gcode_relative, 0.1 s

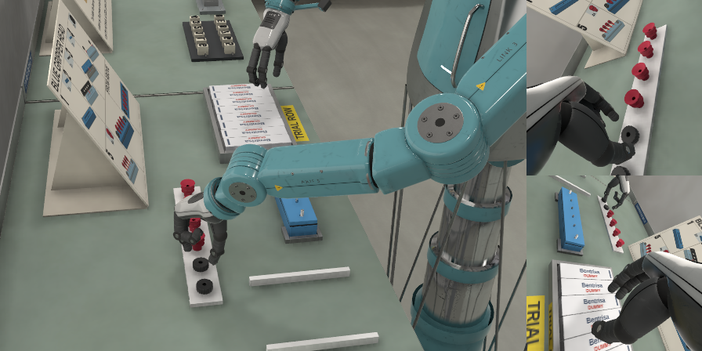R 355 -329 131, 0 0 -100, 67 74 0, 46, tips 15 16 124, 21 77 125, 4 77 125. L 555 137 46, 0 0 -100, -71 70 0, 23, tips 15 -21 124, 15 -73 125, 6 -44 74. Base. Camera 645 1084 805, -17 -82 -54, -98 18 3

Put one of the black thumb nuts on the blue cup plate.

T1 G91 G1 X0.0 Y0.0 Z0.0 A0.0 B0.0 C0.0 S46.6
T2 G91 G1 X-0.2 Y0.0 Z-4.4
T2 M100 (thumb) -0.1 -1.5 0.0
